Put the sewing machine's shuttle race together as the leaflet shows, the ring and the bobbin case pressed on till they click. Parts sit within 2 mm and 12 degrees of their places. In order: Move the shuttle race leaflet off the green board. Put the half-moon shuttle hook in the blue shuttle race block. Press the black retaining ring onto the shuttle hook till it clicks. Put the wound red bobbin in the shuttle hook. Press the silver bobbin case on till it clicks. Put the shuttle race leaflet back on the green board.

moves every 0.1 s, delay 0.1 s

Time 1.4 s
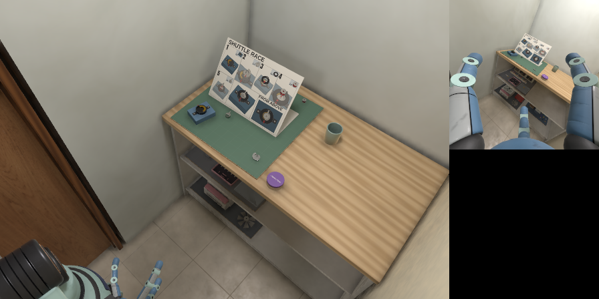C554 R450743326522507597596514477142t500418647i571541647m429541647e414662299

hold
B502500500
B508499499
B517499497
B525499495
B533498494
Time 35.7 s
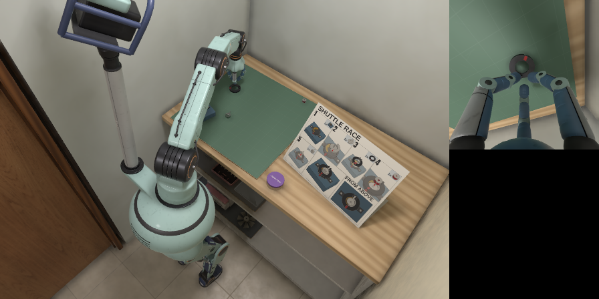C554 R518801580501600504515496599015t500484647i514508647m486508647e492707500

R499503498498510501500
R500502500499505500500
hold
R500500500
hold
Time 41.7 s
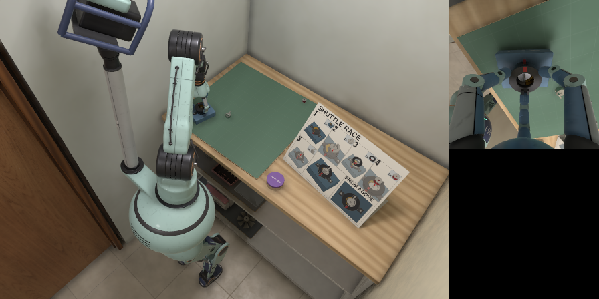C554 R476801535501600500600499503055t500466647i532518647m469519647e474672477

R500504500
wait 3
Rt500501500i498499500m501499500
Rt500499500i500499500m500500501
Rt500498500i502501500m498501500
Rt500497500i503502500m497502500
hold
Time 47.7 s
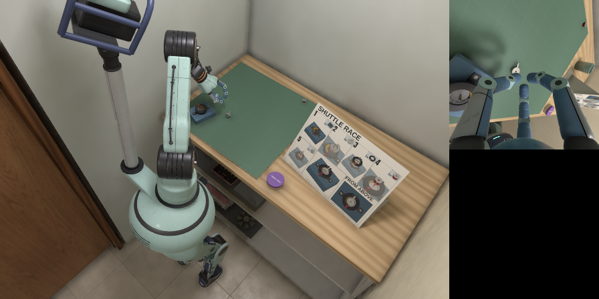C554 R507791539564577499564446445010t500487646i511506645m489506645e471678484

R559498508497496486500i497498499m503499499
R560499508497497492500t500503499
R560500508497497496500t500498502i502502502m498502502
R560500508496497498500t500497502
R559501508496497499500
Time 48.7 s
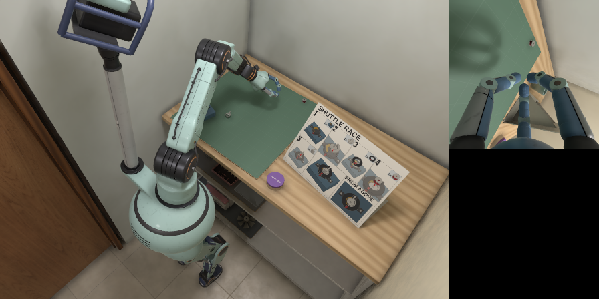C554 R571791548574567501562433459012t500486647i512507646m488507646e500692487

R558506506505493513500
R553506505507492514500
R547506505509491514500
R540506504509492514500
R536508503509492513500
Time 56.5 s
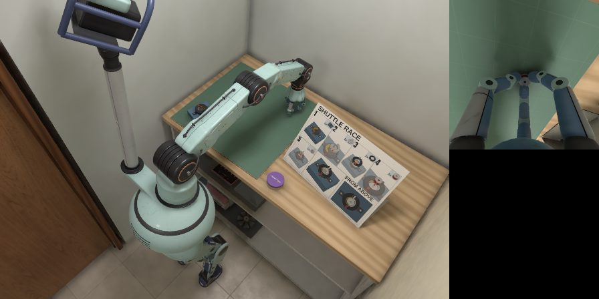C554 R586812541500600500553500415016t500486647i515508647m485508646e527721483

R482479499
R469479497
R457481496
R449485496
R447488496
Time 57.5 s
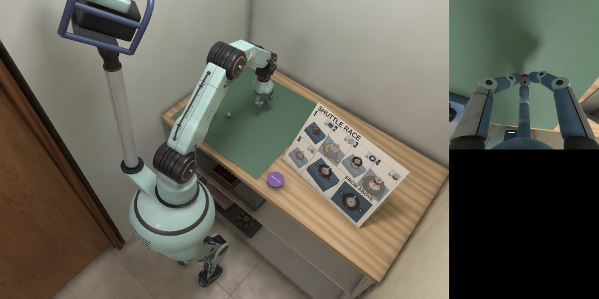C554 R545797538501600500553500415016t500486646i515509646m485509646e504685478

R447496496
R446497496500500501500
R445498496
R445499496
R446499496
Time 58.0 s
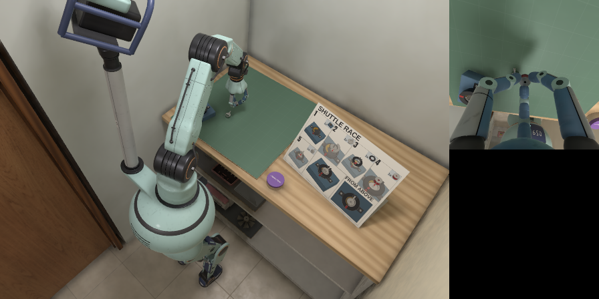C554 R515795536501600501553500415016t500486646i515509646m485509646e490675475

R447499496
R447500496
R451501497
R459502498t500503499m504497498
R471503498
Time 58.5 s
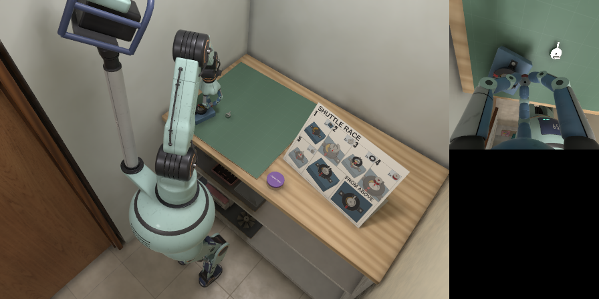C554 R483795534501600500553500415016t500486646i515509646m485509646e476670474

R482503498
R490502499
R495501500500500501500
R498501500
hold
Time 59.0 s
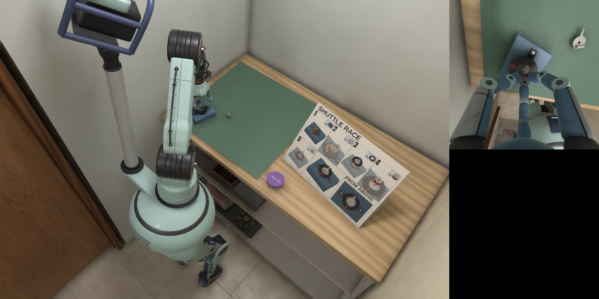C554 R476796534500600500553500415016t500485647i515509646m485508646e474670474

hold
hold
R501502504
R502505506500499500500
R501505504
R500504502
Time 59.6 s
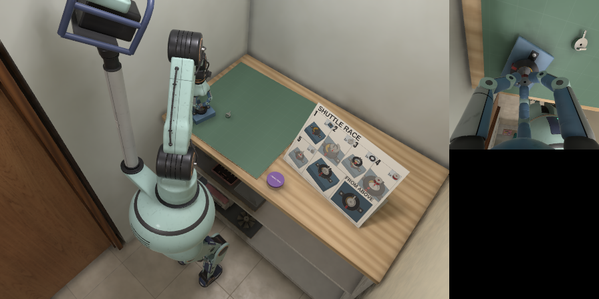C554 R476797535500600500554500416016t500485647i515509646m485508646e474671475

R500504501
R500505500
R500505500
R500505500
R500504500
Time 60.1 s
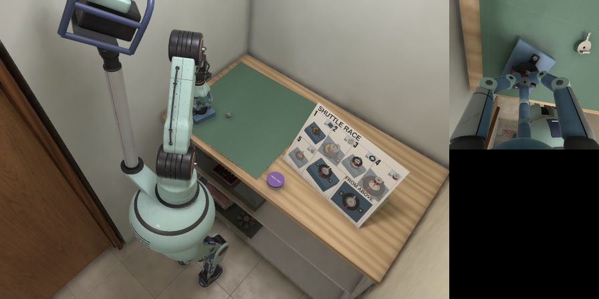C554 R476800535500600500554500416016t500485647i515509646m485508646e474672477

hold
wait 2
Rt500501499i498499499m502499499
Rt500499500i499500500m501500500
Rt500498500i502501500m498501500
Rt500496500i504502500m496502500
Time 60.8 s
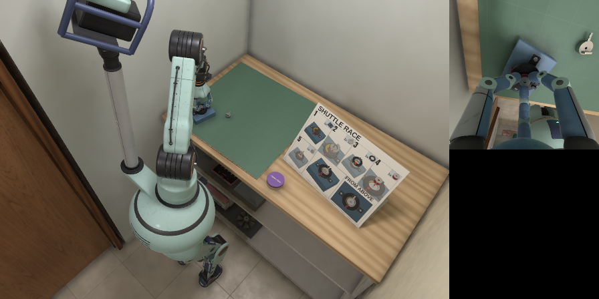C554 R476801535500600500554500416017t500485647i515509647m485509646e474673478

Rt500493500i506503500m494503500
Ri504502500m496502500
Ri502501500m498501500
hold
hold
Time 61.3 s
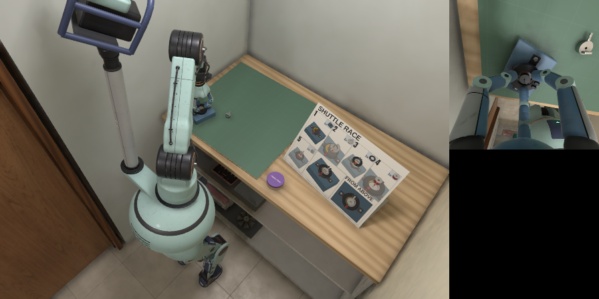C554 R476801535500600500554500416030t500477647i520511647m480511646e474673478

hold
R501496500
R502489500
R511486498
R527489496
R543495495500501500500
R555501494
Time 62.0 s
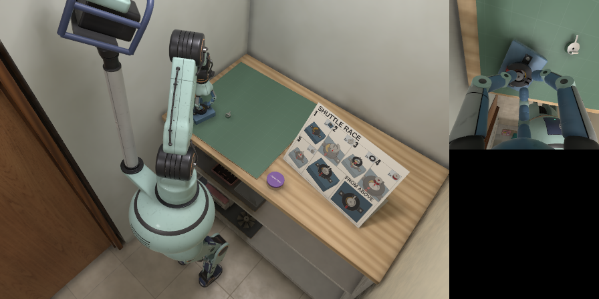C554 R482796535500600500554501416030t500477647i520511647m480511646e477670474

R553506494499501500500
R544510495
R530512497500501499500
R516513498
R507510499
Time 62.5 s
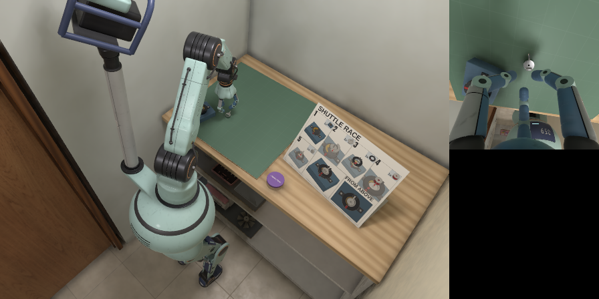C554 R506799532499600500552500415030t500477647i520511647m480511646e488674475

hold
R500501500
hold
hold
R500506500t500505500i496498500m504498500
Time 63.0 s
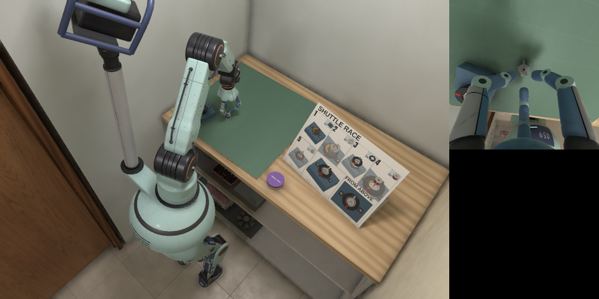C554 R508802531500600500552500415030t500477647i520511647m480511646e489675476

R499511500
R500513500t500502500i498499500m502499500
R500512500t500504498i495497498m505497498
R500510500t500501500i499500500m501500500
R500506500t500504499i496498499m504498499
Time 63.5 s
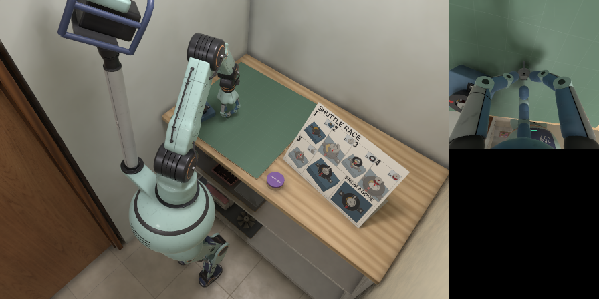C554 R508808531500600500552500415019t500483646i515509646m484509646e490678479

R500503500t500503499i496498498m504498498
Rt500499501i501500501m500500501
Rt500497501m498501501
hold
Rt500505500i496498500m503498500
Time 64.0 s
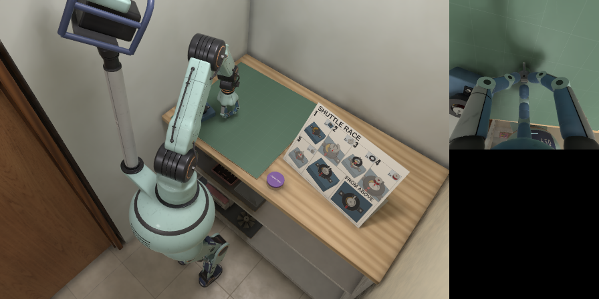C554 R508809531500600500552500415017t500483646i514508646m486508646e490678479

Rt500505500m504498500
Rt500505500i495497500
Rt500505500i496497500m504498500
Rt500505500i496498500m504498500
Rt500505500i495497500m504498500
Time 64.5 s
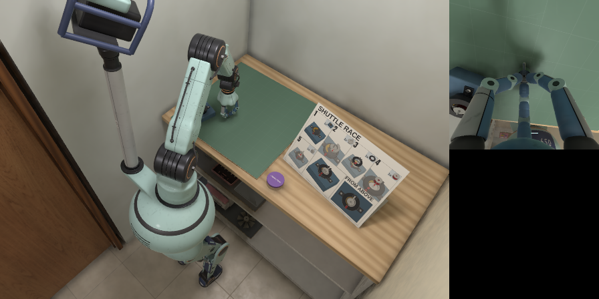C554 R508809531500600500552500415008t500488647i510506647m489506646e490678479

Rt500502499i497499499m502499499
Rt500503497i495497496m505497496
R500500500i495498496m505496496
R500494500500498500500t500502498i497500498
R500488500500495500500t500502499m503497498
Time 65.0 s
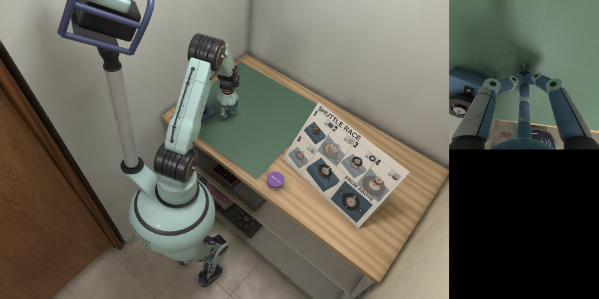C554 R508809531500600500552500415003t500491646i508503646m490506646e490678479

R498485500500486500500
R496484500500476500500i498501499m504497498
R494485501500467500500
R492486501500462500500
R490488501499459500500i497501499m505496497
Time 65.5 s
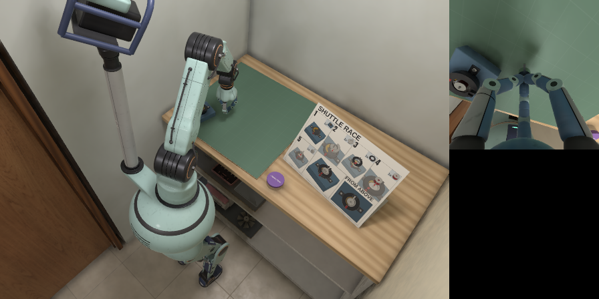C554 R507801532500600500578500437004t500491646i508504646m490506646e488674475

R489489502500459500500
R489491502500459500500
R489492502499460500500m504496498
R488493503499459501500
R487494503500459501500
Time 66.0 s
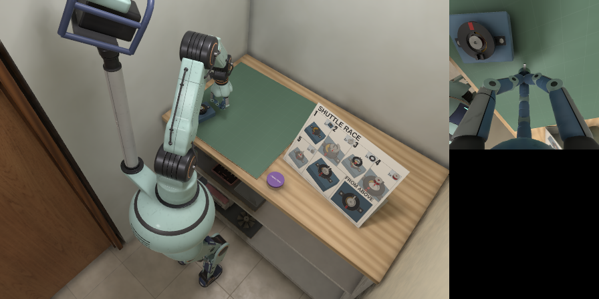C554 R500795533500600500599500517004t500491646i508504645m490506646e484671473

R487495502500460500500
R487496502500459500500
R487497502500459500500
R486497502500459500500i497501500m505495497
R487497502500459500500
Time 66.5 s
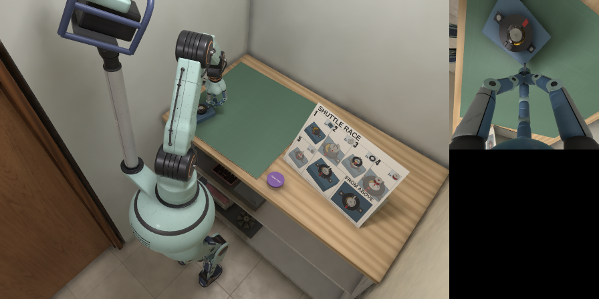C554 R494793534500600500565500576004t500491646i508504645m490506646e481670472

R487497503499459501500
R487498503499459501500
R487499502500459500500
R487499502500459500500
R487499502500459500500
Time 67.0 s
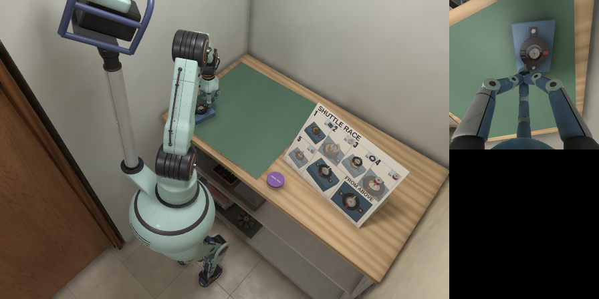C554 R486792535500600500494500600004t500491646i507504646m490506646e478669472

R487499502500459500500
R488500502500459500500
R489500502500459500500
R489501502500459500500
R489501502500459500500
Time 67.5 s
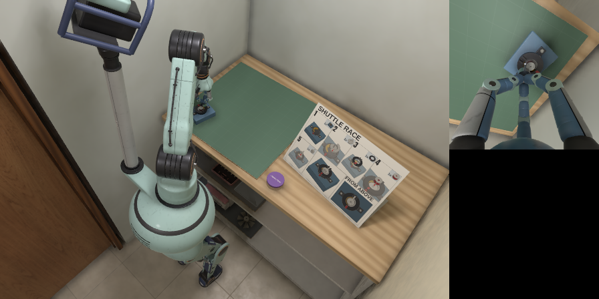C554 R479792536500600500421500561004t500491646i507504646m490506646e475669473

R490502502500460500500
R493502501500465500500
R496502500500474500500
R498502500500482500500
R499502500500489500500i499502499m505497497
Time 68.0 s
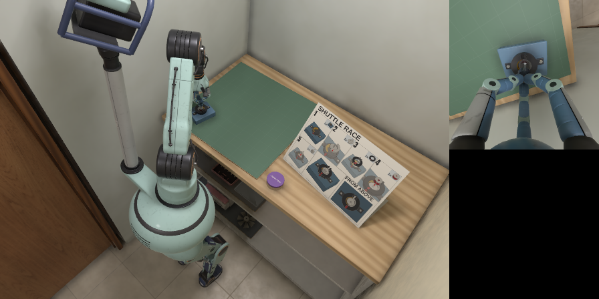C554 R475793537500600500400500503004t500491646i507504646m490506646e473670474

R500501500500494500500
hold
hold
R500500500500500500500
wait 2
R500501501498500499500
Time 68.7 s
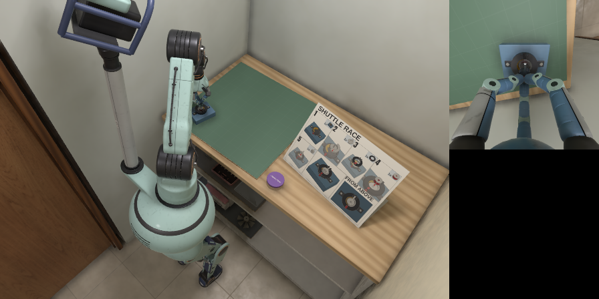C554 R475793537501600500400501495004t500491646i508504646m490506646e473670474

R500503501494499497500
R500505502492498496500
R500506502491498495500
R499506501492499496500
R499506501495500497500
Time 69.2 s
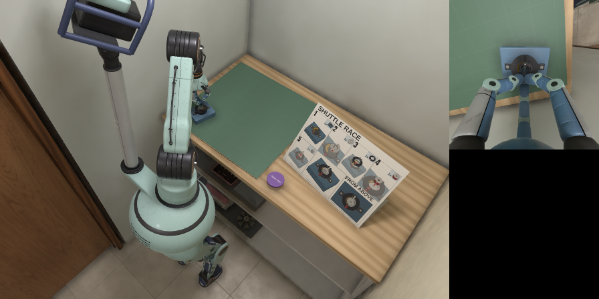C554 R475795537506599489400505492004t500491646i508504646m490506646e472674479

R500505501497500498500
R500503500
R501501499
R501500498
R501500497502500501500
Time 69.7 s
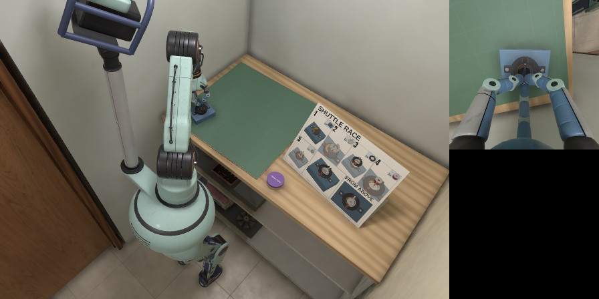C554 R475797537509598484401508492004t500491646i508504646m490506646e471677483

R501500497505500503500
R502500497507500505500
R503500497509500505500
R502500498508500505500
R501501498507500505500
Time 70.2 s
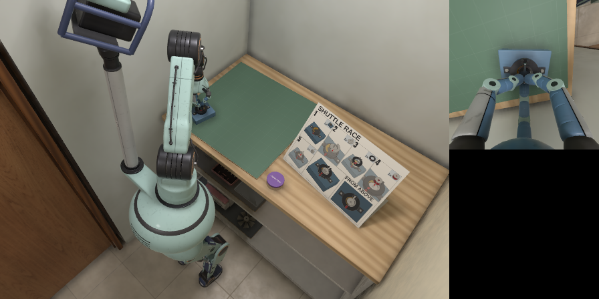C554 R476797536503600494400503492004t500491646i508504646m490506646e473673478

R501501499505500503500
R501501499503500502500
R500501500
R500501500
R500502500
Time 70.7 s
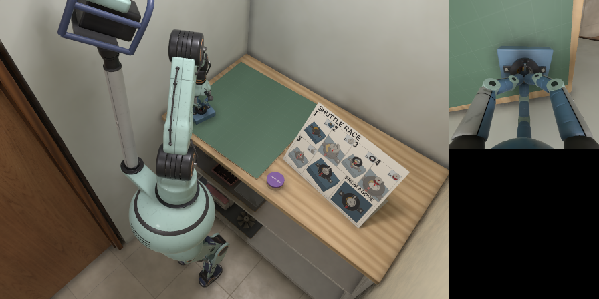C554 R476798536498600502400498493004t500491646i508504646m490506646e475671475

R500502500
R500502500
R500503500
R500503500
hold
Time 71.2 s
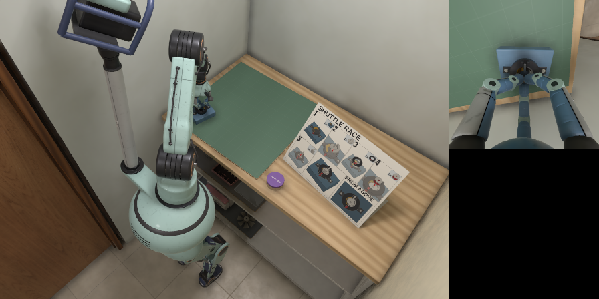C554 R476799536498600502400498492004t500491646i508504646m490506646e475672476

hold
hold
R500503500
R500505500
R500506500
R500507500
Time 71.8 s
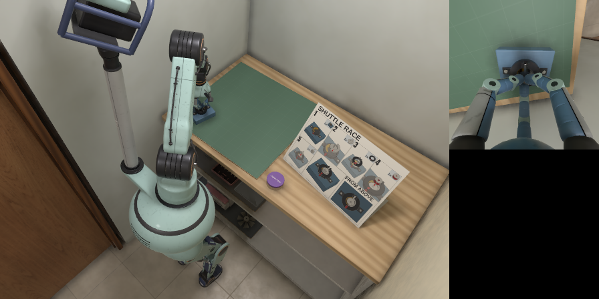C554 R476800536498600502400498492004t500491645i508504645m490506646e475672477

R499508500i497500500m505496498
R499509500t500502500m506495497
R499505500i496497499m505497498
R500501500
R500499500t500503499
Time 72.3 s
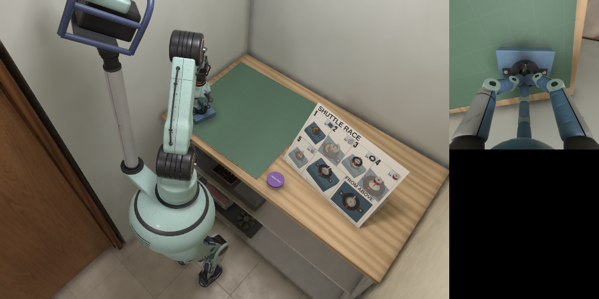C554 R476800536498600502400498492003t500492645i508504646m490506646e475672477

R500497500
hold
Ri496499498m506496497
Ri496500498
hold
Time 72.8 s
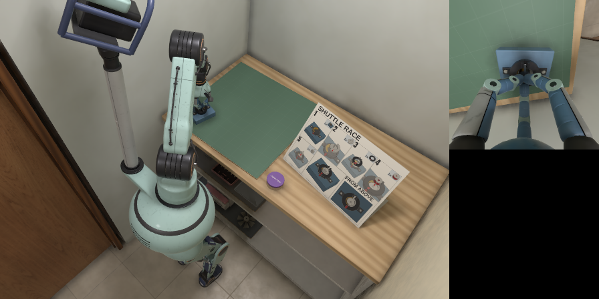C554 R476799536498600502400498492003t500491646i507503646m490506646e475672477

Rt500502499i497500499m504497498
Rt500501499i499500499m501499499
Rt500499500i501500500m499501500
Rt500497500i503502500m497502500
Rt500495500i504503500m496502500
Rt500483500i515509500m486508499
Rt500484501i514509501m489506500
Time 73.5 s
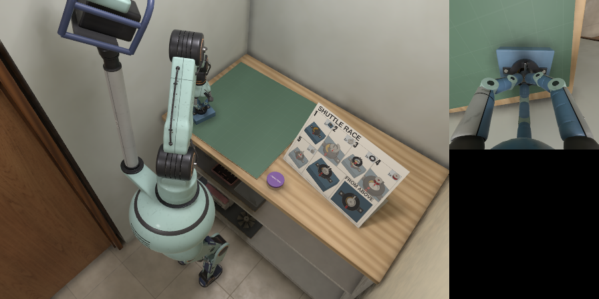C554 R476799536498600502400498492011t500487646i511506646m486509647e475672476

hold
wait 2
Rm499500500
hold
R500499500
R500492500500501500500
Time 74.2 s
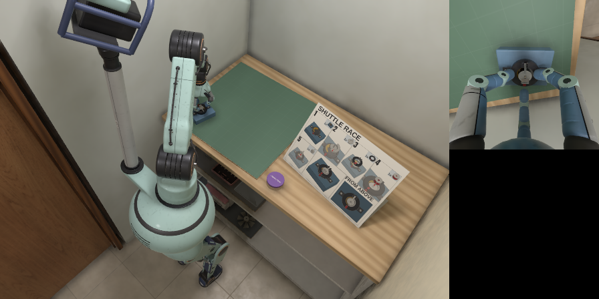C554 R476799536498600502400498492039t500473647i524514647m476514647e475672476

R500483500500503499500
R503475498498508494500
R507471496497514489500
R513468493496518482500
R519469489495521475500
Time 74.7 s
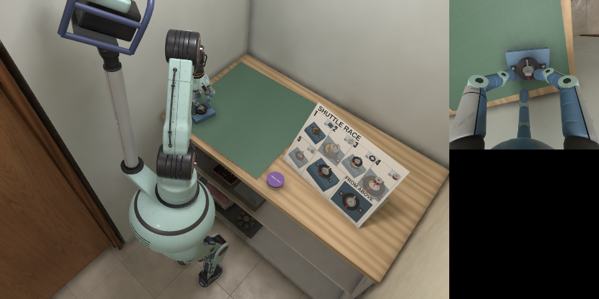C554 R479788534509600498401509508039t500472647i524514647m476514647e473668471

R525471487497522471500
R529474486499522469500
R533476483502522469500
R537477481505522469500
R541478478508521472500
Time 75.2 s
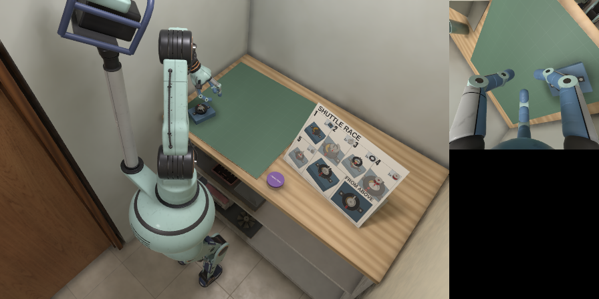C554 R495772526555582483430556544039t500472647i524514647m476514647e468666469

R545480477511520476500
R548481475514519482500
R550481473517519487500
R553482471519519491500
R553484472519517493500
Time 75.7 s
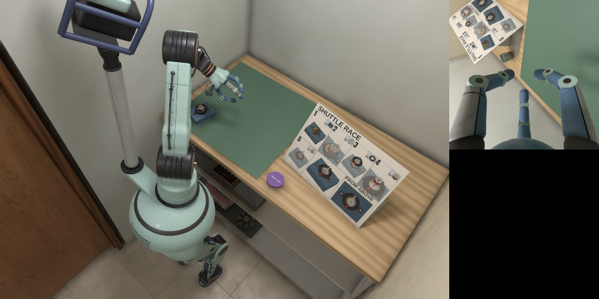C554 R521761512572565477474557578039t500472647i524514647m476514647e472663463

R554484471518517493500
R553485471518516494500
R554487471518516496500
R555488471519516498500
R554488472519516501500
